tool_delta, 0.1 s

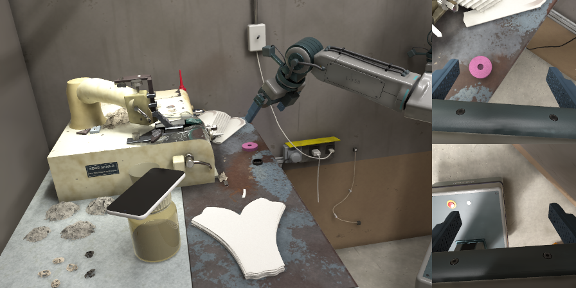R 775 471 1419, 0 100 0, 61 0 80, 110. L 109 350 1000, -38 78 49, 79 0 62, 110. Camera 1212, -3 40 92, 100 8 0

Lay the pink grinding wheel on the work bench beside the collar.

R500500500 L500520482500500500500
